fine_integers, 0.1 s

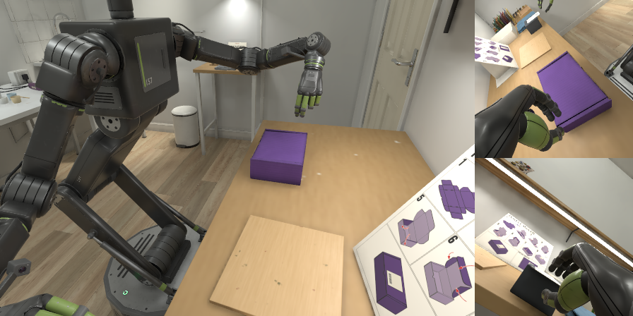R 307 -601 858, 86 9 -49, 49 4 87, 32, tips 15 23 124, 21 70 126, 4 70 125, -12 71 121, -27 73 109. L 519 184 925, -8 11 -99, 2 99 11, 16, tips 15 -31 124, 24 -62 125, 6 -62 125, -10 -40 66, -21 -39 59. Base. Camera 545 -741 1241, -23 84 -48, 97 26 -1
30723,-60120,85797,15224,16661,9864,3204,1528,2324,12412,2110,7040,12574,401,7017,12526,-1232,7111,12125,-2719,7331,10904,51878,18387,92468,-173,-30563,-1629,1589,1484,-3148,12396,2371,-6233,12497,615,-6242,12510,-972,-4017,6607,-2146,-3902,5938,0,0,0

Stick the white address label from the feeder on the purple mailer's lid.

32078,-60184,85771,15230,16661,9869,3086,1528,2424,12412,2110,6840,12574,401,7022,12475,-1232,6811,12125,-2719,7031,10904,51886,18376,92467,-175,-30562,-1625,1663,1452,-3070,12464,2354,-6257,12461,613,-6249,12508,-975,-4017,6619,-2156,-3906,5972,3,6,-1
